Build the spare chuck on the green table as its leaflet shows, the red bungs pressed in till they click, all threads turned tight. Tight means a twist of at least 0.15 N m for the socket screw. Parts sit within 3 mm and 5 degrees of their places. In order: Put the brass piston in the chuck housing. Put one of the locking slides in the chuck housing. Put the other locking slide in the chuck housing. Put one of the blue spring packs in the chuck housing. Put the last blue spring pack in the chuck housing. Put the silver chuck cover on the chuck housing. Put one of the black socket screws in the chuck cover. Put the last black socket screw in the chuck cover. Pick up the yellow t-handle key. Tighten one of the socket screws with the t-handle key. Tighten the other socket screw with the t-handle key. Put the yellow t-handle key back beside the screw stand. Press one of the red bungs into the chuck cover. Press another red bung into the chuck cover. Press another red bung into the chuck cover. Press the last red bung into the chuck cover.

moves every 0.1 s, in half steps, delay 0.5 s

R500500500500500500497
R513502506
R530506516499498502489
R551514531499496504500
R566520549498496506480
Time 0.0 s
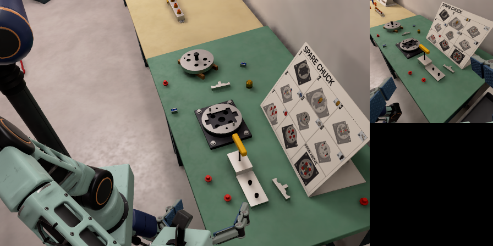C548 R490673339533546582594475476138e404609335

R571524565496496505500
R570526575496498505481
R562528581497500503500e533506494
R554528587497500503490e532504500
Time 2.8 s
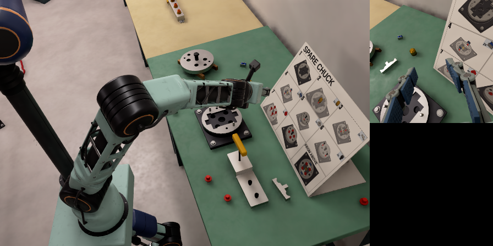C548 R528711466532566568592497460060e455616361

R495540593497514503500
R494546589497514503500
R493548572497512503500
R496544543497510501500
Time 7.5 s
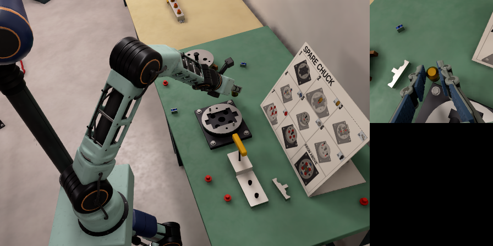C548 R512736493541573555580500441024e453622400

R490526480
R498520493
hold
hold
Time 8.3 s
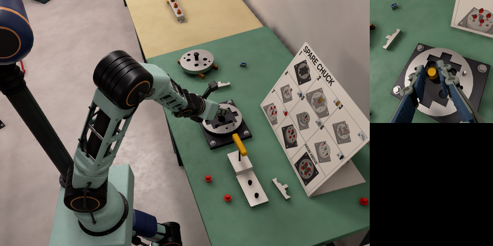C548 R498736467540573555581500441024e452615378

R500508494
R502508494
R501508496
R501508498
R500508500
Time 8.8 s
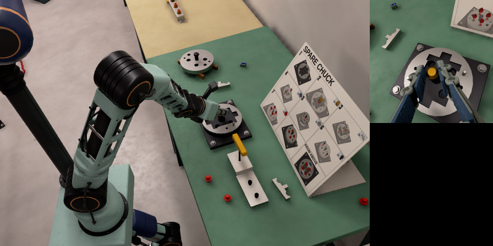C548 R498736467540573555581500441024e452615378

R500510500
R500510500
R500510500
R498510499
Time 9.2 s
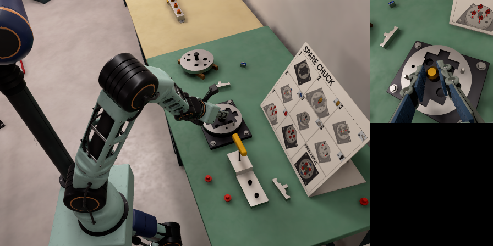C548 R498738466540573555581501441024e454616378

R498510499e503504509
R500510500e503504509
R500508500e505504504
R500500500
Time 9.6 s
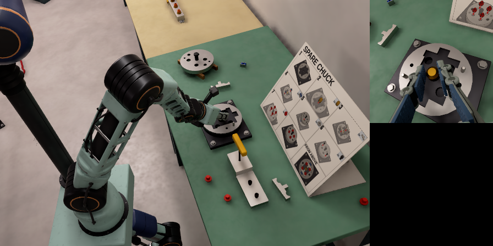C548 R498740466540573555581500441024e456617378

hold
hold
hold
hold
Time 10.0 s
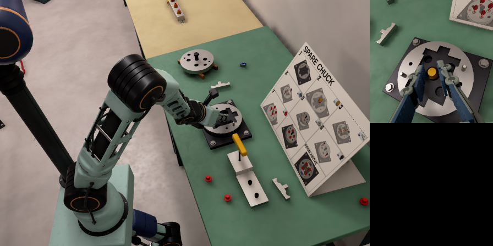C548 R498742466540573555581500441024e458618379

hold
R501500498500500500510
hold
R500500500
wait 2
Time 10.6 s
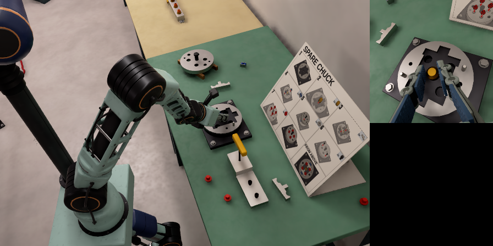C548 R498742466540573555581500441024e457618379

hold
R500478500
R501456498500502500503
R504438493498504499500
R513434485498506499507
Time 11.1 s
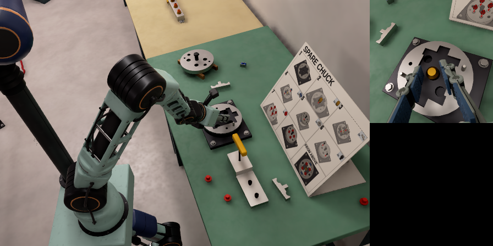C548 R498742466540573555581501441035e457618379

R528438473500508500500
R541450459499510502508
R555468447499512502500
R565480437499514502510
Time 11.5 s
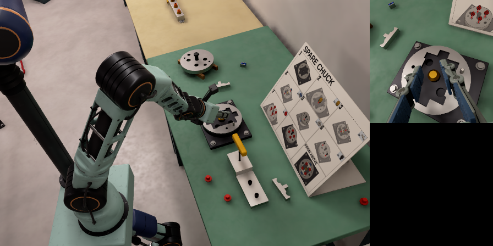C548 R498736465541573555580500440038e452615378

R570490428500516500500
R570498420498516499510
R566500414497516501500
R560500412497518501508
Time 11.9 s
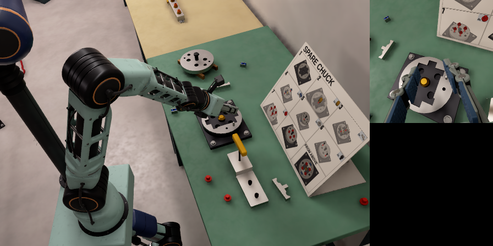C548 R505724458544574551576500435050e439608374

R551500409498518499500
R544502405500518500500
R537502399499518502500
R529502398497516501500
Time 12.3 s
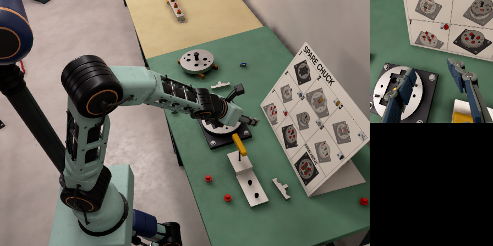C548 R521722442549575545568500426066e439608368

R523506404498516499500
R519516409499514502500
R517528423499512502500
R514538437498512499500
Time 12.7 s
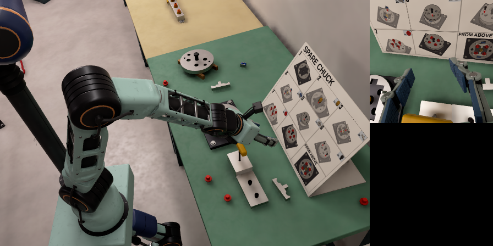C548 R531722421554575538557501418072e440609361

R509552453498510499500
R507562466499510502500e545526479
R505560478499508502500e544524489
R500546494498504499500
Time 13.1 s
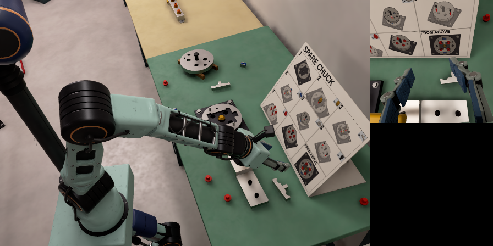C548 R537724401557576532548501412072e439609352

R499524497
hold
hold
hold
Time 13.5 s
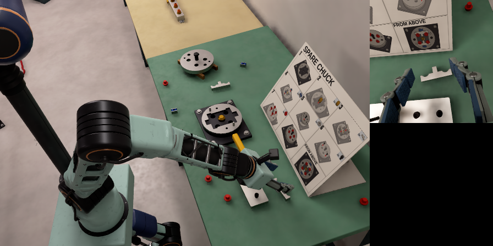C548 R539736391558577527541501409072e447614345

R511506506500500500460
R519514513500500500460
R524526516500500500460
R523530514500500500462
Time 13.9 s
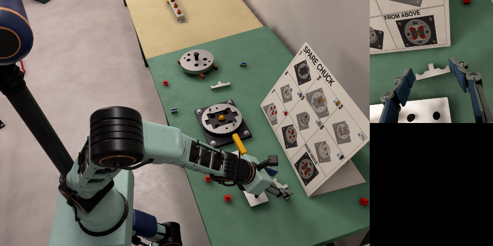C548 R539741391559576526540500409072e452617344

R515530507
R506524502
R499512502
R500502500
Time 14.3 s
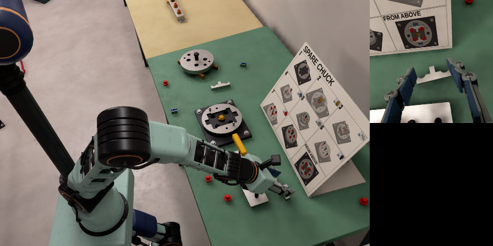C548 R541743393559577526540500409057e454619345

hold
hold
R500500500500500500474
hold
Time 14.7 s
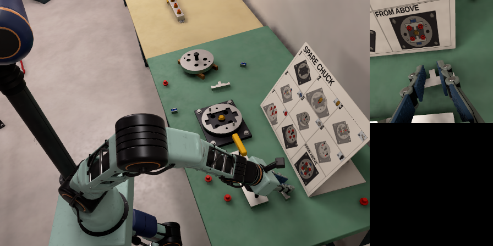C548 R544749394559577526541500409025e461624345

hold
hold
hold
hold
hold
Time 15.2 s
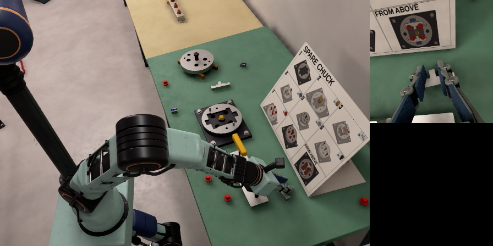C548 R544749394559577526541500409019e462624345

hold
R500480500
R499456504
R494440513
R492436525500502500500
R486442542
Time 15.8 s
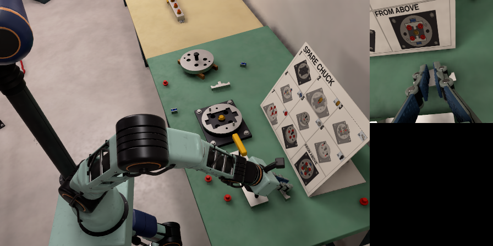C548 R544749394559577526541500409011e462624345

R479454558500502500500
R473470575500504500500
R468480591500504500500
R462490597500504500500e474488580
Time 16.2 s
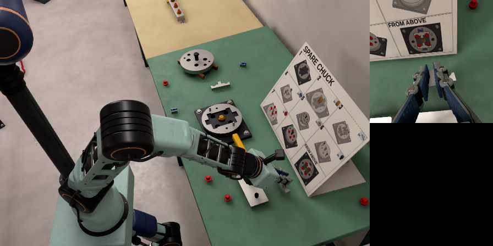C548 R543739396559577526540500408011e455619348

R458496596500504500500e480494569
R453500592500504500500e478498562
R446498594500504500500e476500553
R438498587500504500500e480500542
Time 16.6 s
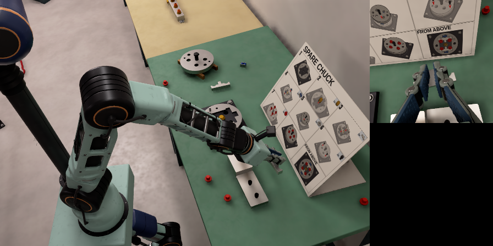C548 R538730410559577525538500408011e446611363

R433500583e480500536
R426502577501502503500e479500533
R422502571499504502500
R419502568500504500500
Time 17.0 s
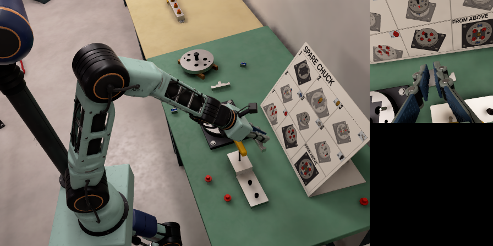C548 R529730431560577522535500406011e441609379

R420508564500504500500
R426516558
R438526549501502503500
R460532531
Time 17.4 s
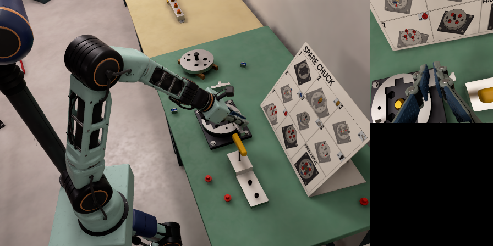C548 R513730448561577521532500405011e436609388

R480532515
R494520504
R500506500500500500500
hold
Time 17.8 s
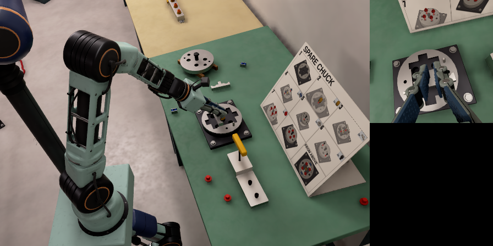C548 R496732462562577519530499405011e434611395

hold
hold
R501502498
R503506497
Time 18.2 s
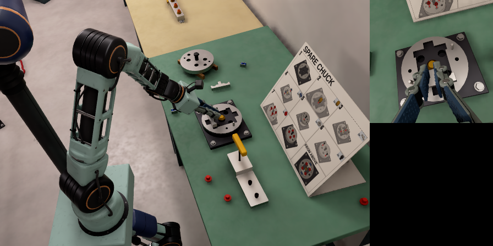C548 R493738465561577519529500404011e436614401

R503508497
R501506498
hold
R500502500
R500502500
R500502500
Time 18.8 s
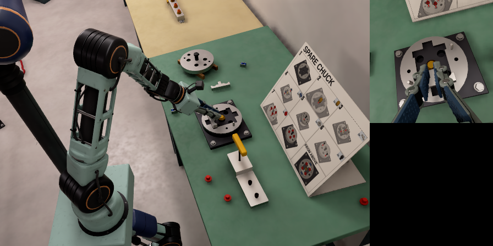C548 R493738465561577519529500404011e437614401

R500504500
R500506500
R500506500
R500506500
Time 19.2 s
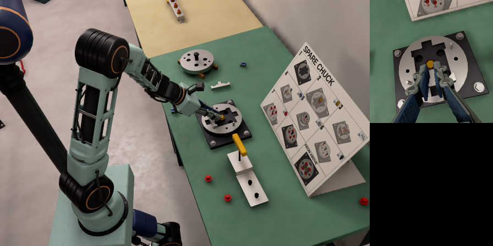C548 R493739465561577519529500404011e437614402

R500506500
R500506500
R500500500
hold
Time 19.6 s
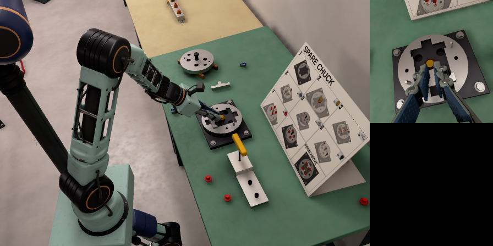C548 R493741465561577519529500404011e438615402

hold
hold
hold
hold
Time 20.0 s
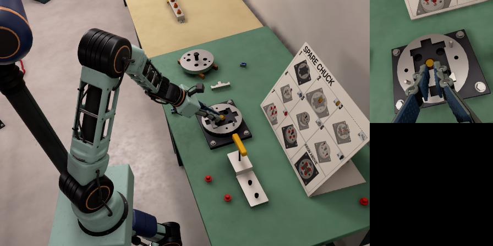C548 R493741465562576519529500404011e438615403

R500500500500500500510
hold
hold
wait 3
R500484500
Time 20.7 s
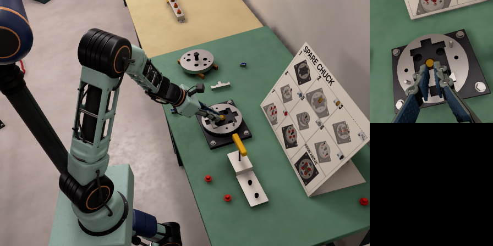C548 R493741465561577519529500404012e438615403

R501468504500502500506
R501464528
R505472554500502500524
R509480581500504500500
R508488597500506500532
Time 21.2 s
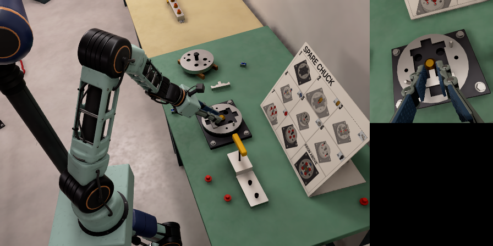C548 R493741465561577519529500404021e438615403

R508496604500506500500
R509500606500504500517
R511502607503504499500
R509506606503506499500
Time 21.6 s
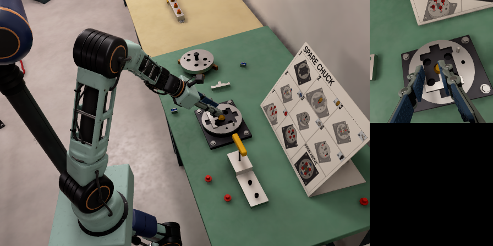C548 R494734471562577518528500404033e437614402

R508516597
R507526587503502499500
R507530557
R504530527503500499500
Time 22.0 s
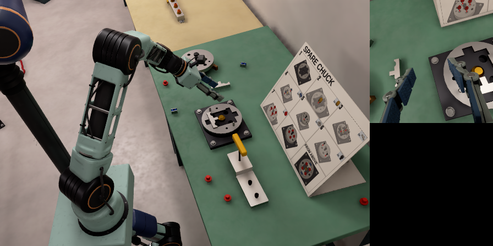C548 R496733493562577514524499403071e442624415

R504516508
hold
hold
hold
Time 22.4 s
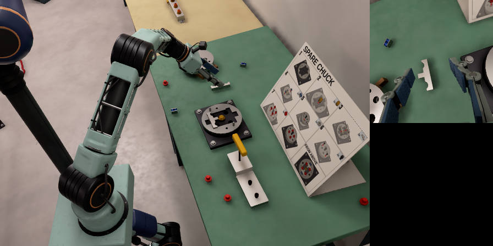C548 R497736514562577512520499402071e446639430

R510508501501500498460
R518516502500500500460
R523526501500498500460
R525532502500498500464
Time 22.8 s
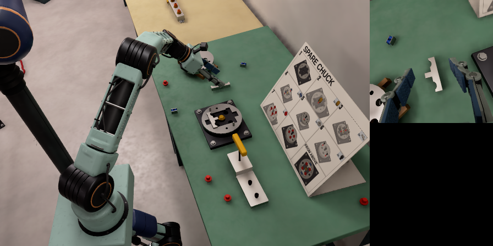C548 R498741518563577512519500402071e446643433

R516532501
R506522502
R500512500
hold
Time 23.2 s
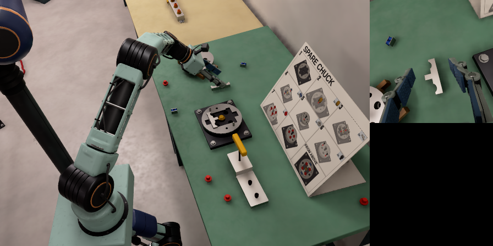C548 R500742518563577513520500402066e447645433

hold
hold
R500498500500500500470
hold
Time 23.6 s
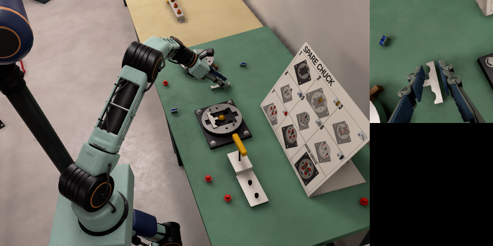C548 R503748518563577513520500402030e449649435

hold
hold
hold
hold
hold
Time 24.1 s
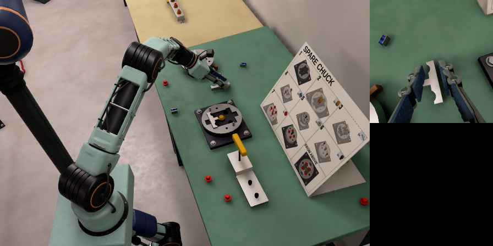C548 R503749518563577513521500402030e449649435

hold
R500484500500496500500
R501468498500492500500
R501456490500482500500
R501458484500472500500
R502462473500466500500
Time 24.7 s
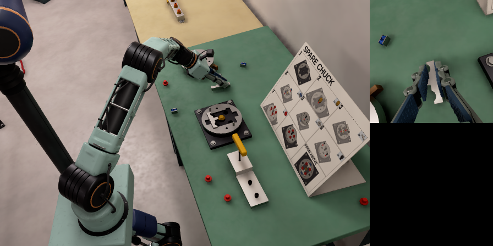C548 R503749518563577513521500402015e449649435

R502472469500466500500
R502480467500466500500
R502482467500466500500
R503486465500464500500
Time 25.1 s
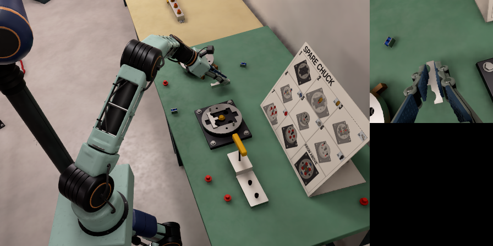C548 R503743518562577518528500404015e449643431

R503488465500464500500
R502490467500466500500
R503492465498466499500
R503494465497466501500
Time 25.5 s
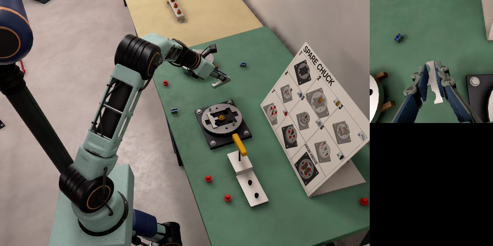C548 R504737511555576533551500414015e451632418

R503494465499466502500
R504496468500466500500
R502498467500466500500
R505498466500466500500
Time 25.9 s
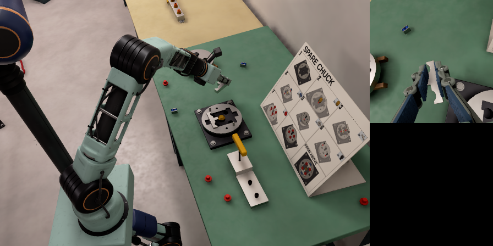C548 R505734504545576547573500431015e452624407

R505496464500466500500
R505494466502464501500
R505494466502464501500
R504498461502464501500
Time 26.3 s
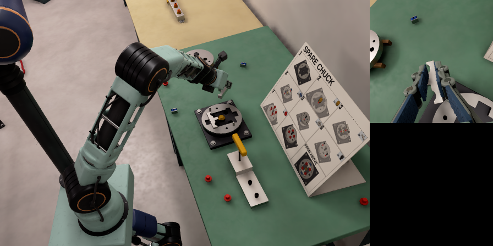C548 R505733496531577556588500453015e460623393

R504500461500466500500
R504504461500466500500
R502506461500464500500
R503512459500464500500
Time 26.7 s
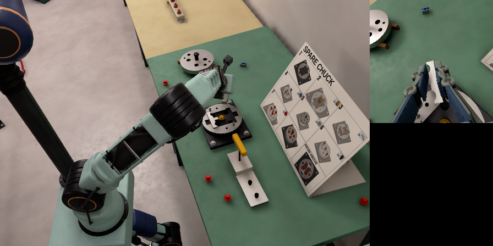C548 R505732489515577562597499477015e478636370

R502518463500468500500
R500526475500476500500
R498526487500486500500
R499516496
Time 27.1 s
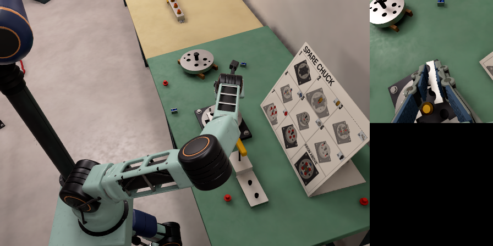C548 R506732480498577564600499503015e489656352

hold
hold
R498502499
R498504499500498500500
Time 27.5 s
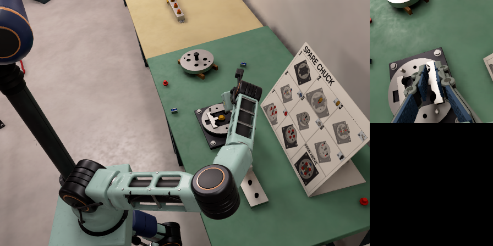C548 R507735473485576563597499525015e493671345

R499508502
R499506502
R500504500
R501502498
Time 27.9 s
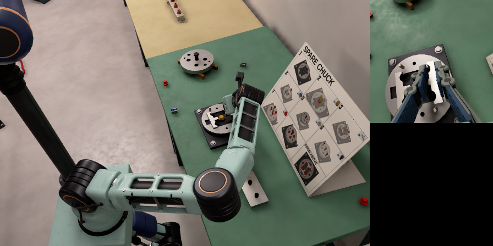C548 R507737472482576562596499528015e493673345

R500504500
hold
R498502499
R500504500
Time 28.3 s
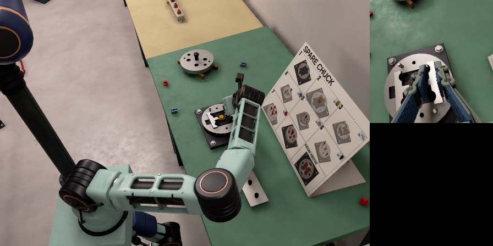C548 R507739473482576562596499529015e493674345

R500506500
R500506500
R500506500
R500506500
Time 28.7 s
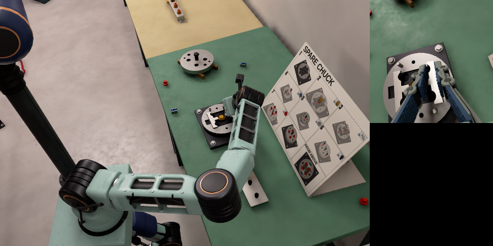C548 R507740472482576562596499529015e493675345

R501506498
R500500500
hold
R500498500
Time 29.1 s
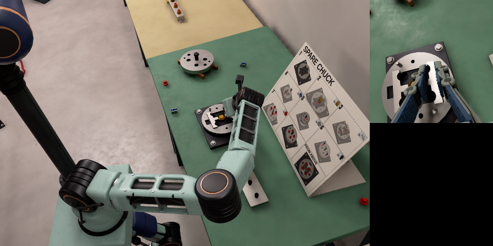C548 R507741473482576562596499529015e494675345

hold
hold
hold
R500500500500500500510
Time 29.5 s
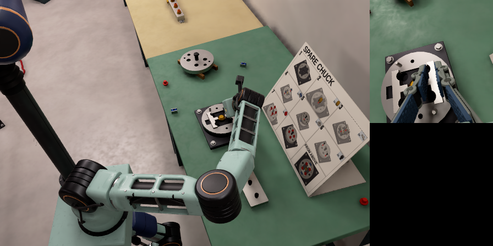C548 R507741473482576562596499529015e494676345

hold
hold
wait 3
R498484499
R494468500498500499503
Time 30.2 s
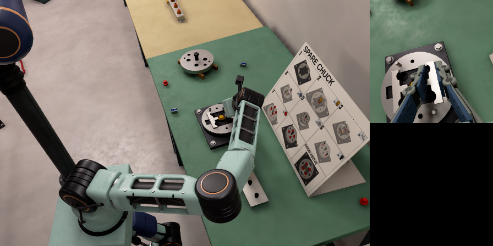C548 R507741473482576562596499529023e494675345

R473464506496502499500
R446470512496504501511
R420480518494506500500
R403488521492508498513
R393494524490508497500
